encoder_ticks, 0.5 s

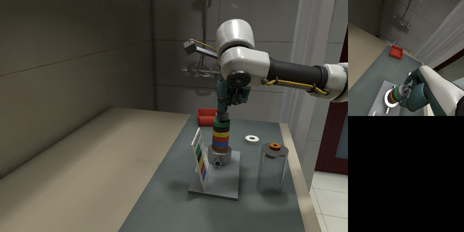R joints 51 -5 50 -41 -111 110, 576 -293 168, 11 -5 -99, -43 -90 0, 19, tips 15 23 124, 15 70 126, 6 44 74, -10 40 66, -22 39 60. Torso joints 448. Base. Camera 718 346 410, -2 -93 -37, -100 2 -1
2629,1988,2614,1577,791,3303,19,15,23,124,15,70,126,6,44,74,-10,40,66,-22,39,60,448,0,0,2048

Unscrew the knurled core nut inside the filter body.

2541,1986,2782,1559,876,3058,1,16,35,121,16,57,123,6,44,71,-10,40,63,-21,39,58,448,0,0,2048
